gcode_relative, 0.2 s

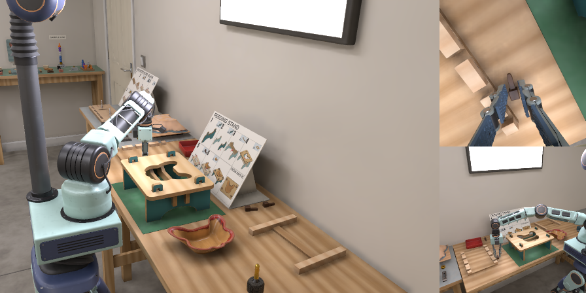R 377 597 31, -1 0 -100, -25 -97 0, 24. Base. Camera -120 -1078 768, 43 83 -35, 89 -45 4

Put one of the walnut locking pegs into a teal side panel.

G91 G1 X-0.2 Y-0.1 Z-4.8
